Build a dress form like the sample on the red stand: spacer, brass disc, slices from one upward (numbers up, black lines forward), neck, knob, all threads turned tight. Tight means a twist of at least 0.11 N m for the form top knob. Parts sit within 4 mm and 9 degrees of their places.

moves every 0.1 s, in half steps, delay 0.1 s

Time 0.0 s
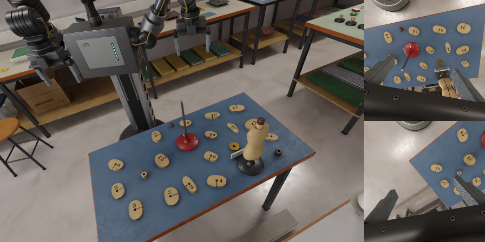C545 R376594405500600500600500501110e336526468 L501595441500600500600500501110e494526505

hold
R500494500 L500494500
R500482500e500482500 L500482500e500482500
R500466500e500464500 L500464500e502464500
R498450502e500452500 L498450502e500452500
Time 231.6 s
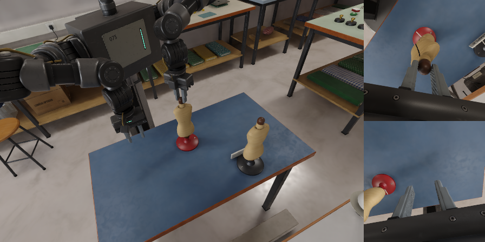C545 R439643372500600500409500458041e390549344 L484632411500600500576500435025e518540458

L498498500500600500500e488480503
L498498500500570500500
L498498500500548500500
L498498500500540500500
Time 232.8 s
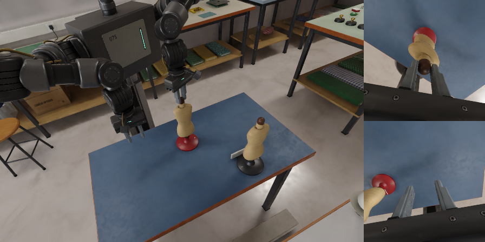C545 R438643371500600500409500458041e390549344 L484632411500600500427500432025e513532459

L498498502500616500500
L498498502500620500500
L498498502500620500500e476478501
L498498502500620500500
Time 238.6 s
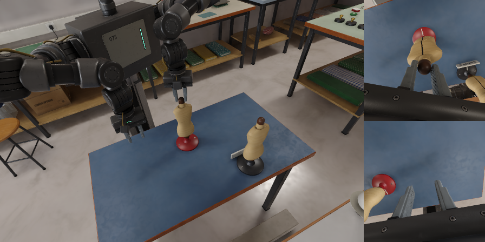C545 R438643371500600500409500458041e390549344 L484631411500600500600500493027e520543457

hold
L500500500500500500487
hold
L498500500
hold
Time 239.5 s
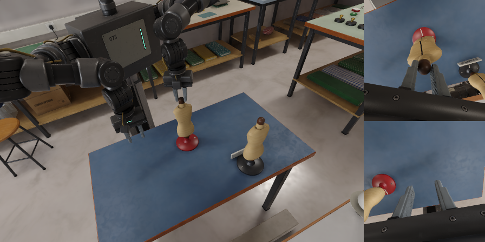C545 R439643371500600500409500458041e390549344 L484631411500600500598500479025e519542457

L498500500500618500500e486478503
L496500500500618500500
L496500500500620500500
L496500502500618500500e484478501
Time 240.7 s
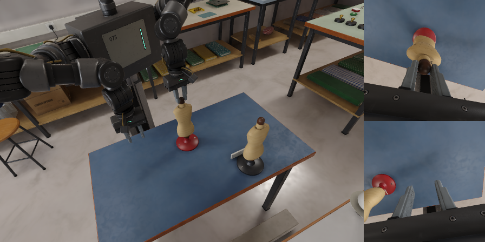C545 R439643371500600500409500458041e390549344 L484631410500600499409500458025e510529459

L498500504502618500500e480480501
L498500504500618500500
L498500504502618500500
L498498504502618500500
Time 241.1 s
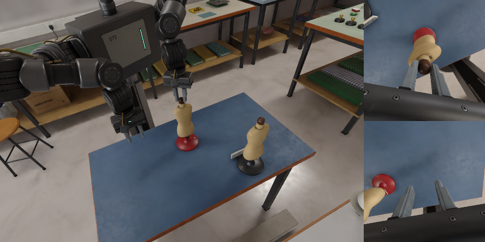C545 R438643371500600500409500458041e390549344 L484631410500600499408501539025e506525459

L500498504502618500500e492492502
L500498504500620500500e506502500
L500498504500620500500
L500498502502618500500e498498500
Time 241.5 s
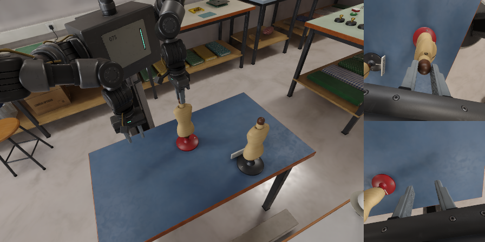C545 R438643371500600500409500458041e390549344 L484632411501600500468500595025e504524459

L500498502502618500500e500502500
L500498502500618500500
L500498502500608500500
L500498502500568500500
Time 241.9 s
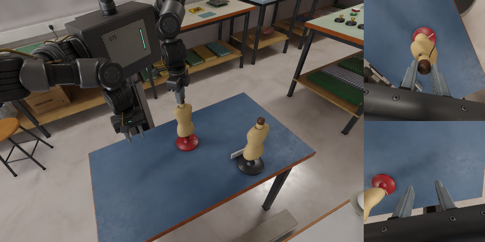C545 R438643371500600500409500458041e390549344 L484632411500600500548500588025e504523459

L500498500500526500500
hold
hold
hold
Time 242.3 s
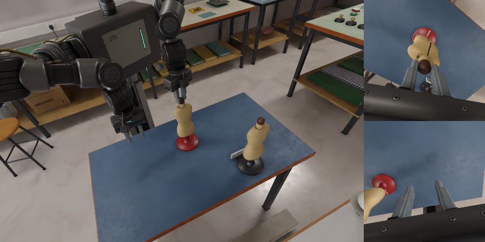C545 R438643371500600500409500458041e390549344 L484632411500600500572500569025e502522459

hold
L500500500
hold
hold
L500500500500500500510
L500500500500500500508
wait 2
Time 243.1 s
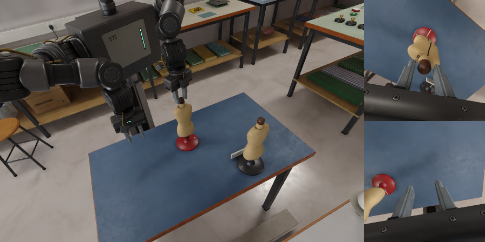C545 R438643371500600500409500458041e390549344 L484632411500600500572500569035e502522459

L500500500500490500500
L500500500500450500500
L500500500500408500500
L500500502500386500500
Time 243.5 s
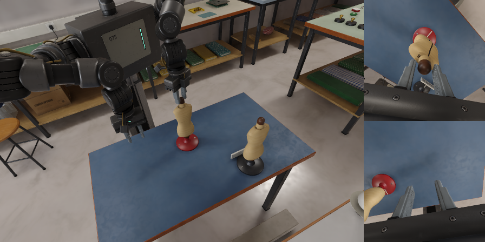C545 R438643371500600500409500458041e390549344 L484632411500600500554500584033e503523459

L500500502500382500500e520516499
L500500500500382500500
L500500500500380500500
L500500500500382500500
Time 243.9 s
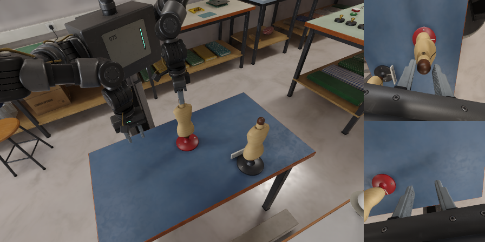C545 R438643371500600500409500458041e390549344 L484632411500600500475500597033e508527459

L500500500500382500500
L500500500500382500500e514516499
L500500500500382500500
L500500502500382500500
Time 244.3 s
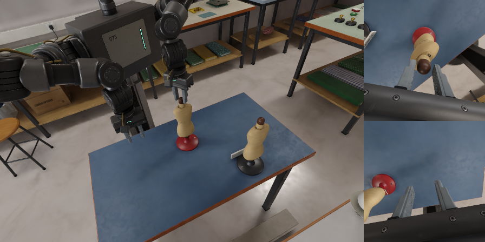C545 R439643371500600500409500458041e390549344 L484632411500600500417500555033e512531459

L500500502500380500500
L500500500500382500500
L500500500500382500500e510518496
L500500500500382500500
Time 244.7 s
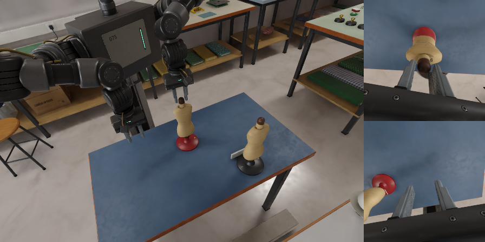C545 R438643371500600500409500458041e390549344 L484632411500600500406500465033e516536458

L500500500502382500500
L500500500502382500500
L500500500500380500500e510518496
L500500500500382500500
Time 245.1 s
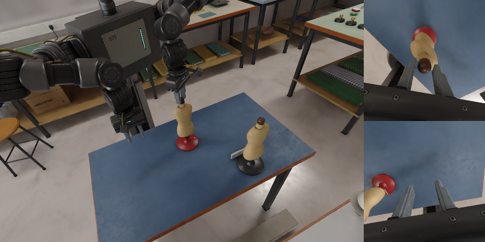C545 R438643371500600500409500458041e390549344 L484632411500600500464500407033e518540458

L500500502500382500500
L500500502500382500500e500502500
L500500500500382500500
L498500500500380500500e494496498
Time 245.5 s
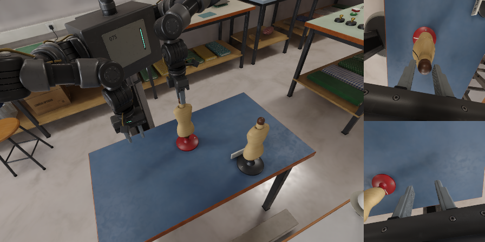C545 R439643371500600500409500458041e390549344 L484632411500600500544500410033e520543457

L498500500500380500500e496494500
L500500500502380500500
L500500500502392500494e504510498
L500502502500432500500
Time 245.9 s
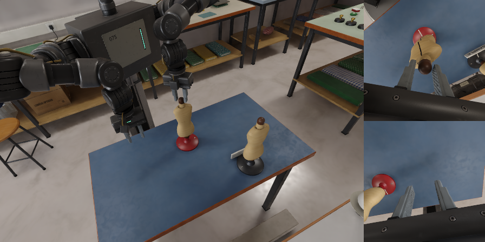C545 R438643371500600500409500458041e390549344 L484632411500600500596500473033e519542457

L500504502
L500504502500496500500
hold
hold
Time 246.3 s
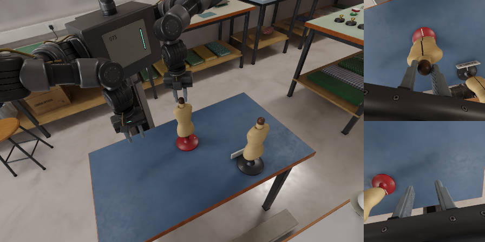C545 R438643371500600500409500458041e390549344 L484632411500600500600500493027e520544457

L500500500500500500487
hold
hold
hold
L498500500500512500500
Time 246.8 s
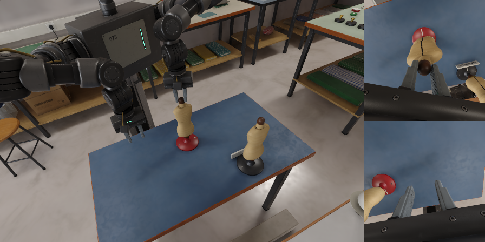C545 R438643371500600500409500458041e390549344 L484632411500600500600500493025e520544457

L498500500500552500500
L498500500500592500500
L498500500500614500500e490478504
L498500500500620500500
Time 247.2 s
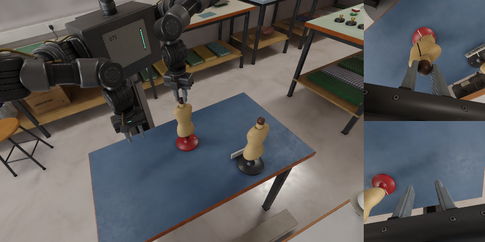C545 R439643371500600500409500458041e390549344 L484632411500600500588500452025e519543457

L498500500500620500500
L496500500500618500500e486476503
L496500502500620500500
L496500502500620500500
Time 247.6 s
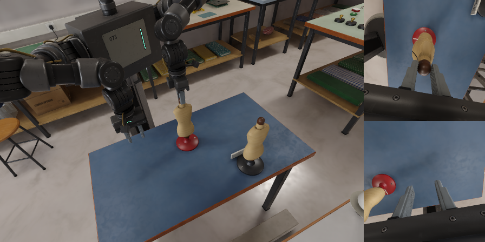C545 R439643371500600500409500458041e390549344 L484632411500600500523500403025e517538458

L496500502502620500500
L496500502502620500500e482476501
L496498502500618502500
L496498504500620502500
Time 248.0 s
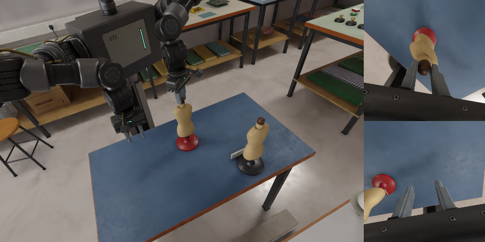C545 R439643371500600500409500458041e390549344 L484632410500600500443500417025e514534458

L496498504500622500500e480476503
L496498504500620500500
L498498504500620500500
L498498504502614500500e478480501
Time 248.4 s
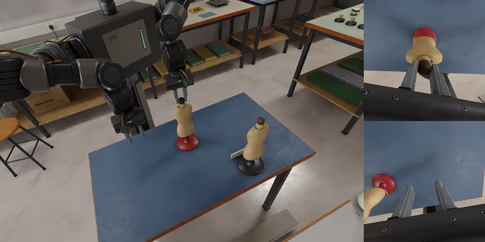C545 R438643371500600500409500458041e390549344 L484632410500600499401500487025e510529459

L498498504502594500500
L498498504500572500500
L498498504500562500500
L498498504500560500500
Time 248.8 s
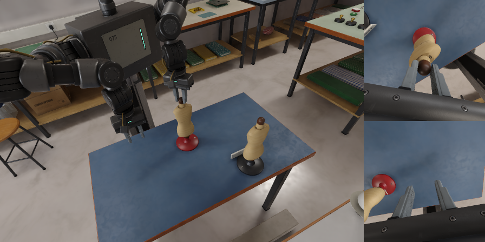C545 R438643371500600500409500458041e390549344 L484632410500600500412500548025e507526459

L498498504502560500500
L500498504502556500500e484488499
L500498502500490500500
hold
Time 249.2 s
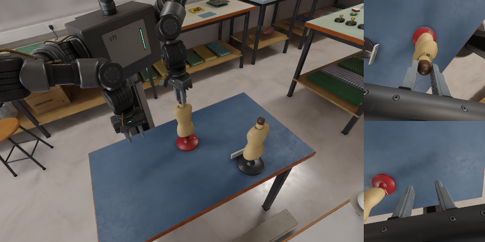C545 R438643371500600500409500458041e390549344 L484632411500600500435500576025e505525459

hold
L500500502500498500500
hold
L500500502500502500500
L500500502500514500500
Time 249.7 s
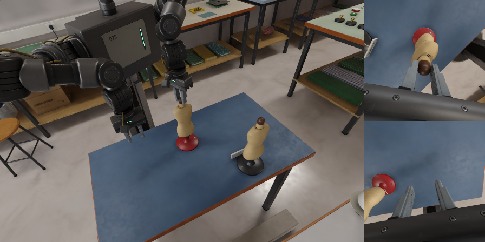C545 R438643371500600500409500458041e390549344 L484632410500600500425500566025e505525459

L500500502500530500500
L500500502500538500500
L500500502500540500500
L500500502500540500500
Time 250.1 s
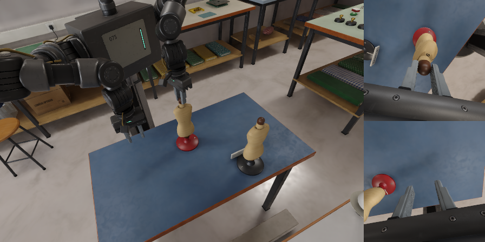C545 R438643371500600500409500458041e390549344 L484632411500600499439500579025e505525459

L498500500500540500500
L498500500500542500500e502502500
L498500500500538500500e510508500
L500500502500524500500
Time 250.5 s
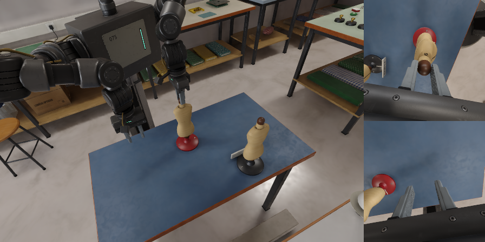C545 R438643371500600500409500458041e390549344 L484632411500600499464501593025e504524459

hold
hold
L500500502500502500519
hold
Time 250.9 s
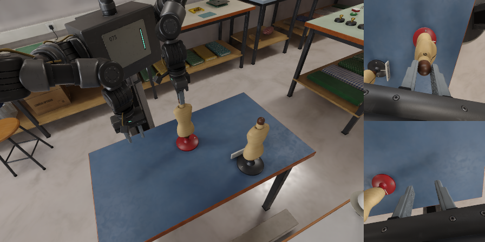C545 R438643371500600500409500458041e390549344 L484632411500600499470501595025e505525459

hold
hold
L500498500
hold
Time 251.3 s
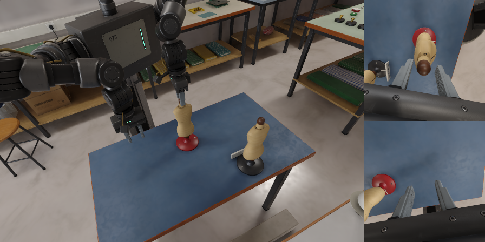C545 R438643371500600500409500458041e390549344 L484632411500600499471501596044e505525459

hold
L502490502
L506478506
L519460521
L535450536
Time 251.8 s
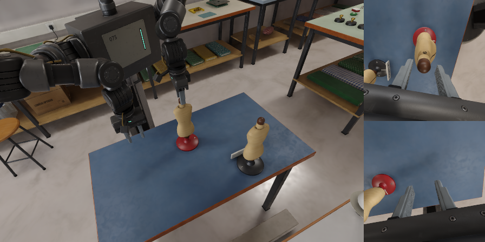C545 R438643371500600500409500458041e390549344 L484631411500600499471501596044e505523460

L554442556
L567444571
L575448577
L575452577e554480594
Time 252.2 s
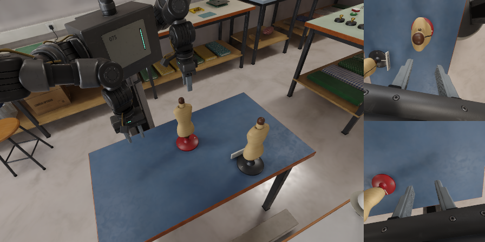C545 R438643371500600500409500458041e390549344 L494619421500600499471501596044e512515474

L561462565e547492580
L550472552
L535482536
L519488521e515502525
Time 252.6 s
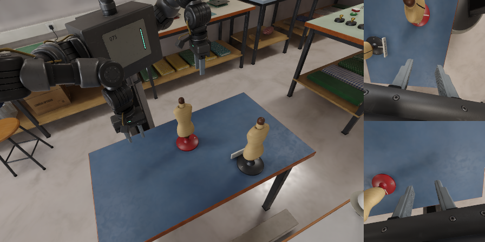C545 R439643372500600500409500458041e390549344 L508611435500600499471501596044e521512492

L508494508
hold
hold
hold
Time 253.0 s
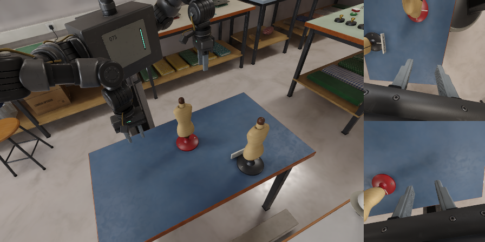C545 R438643371500600500409500458041e390549344 L510610437500600499471501596044e523512495

L500500500
hold
hold
hold
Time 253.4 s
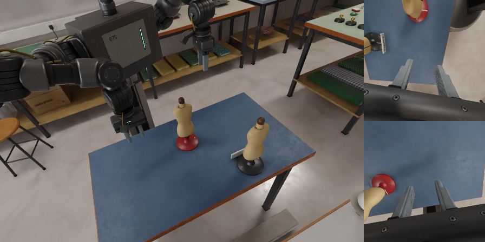C545 R438643371500600500409500458041e390549344 L510610437500600499471501596044e523512495

hold
hold
hold
hold
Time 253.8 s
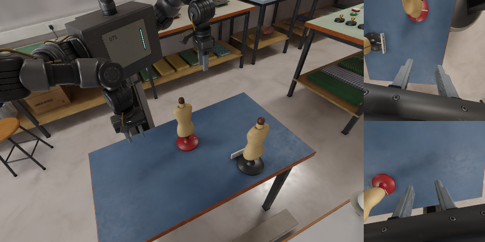C545 R438643371500600500409500458041e390549344 L510610437500600499471501596044e523512495

done
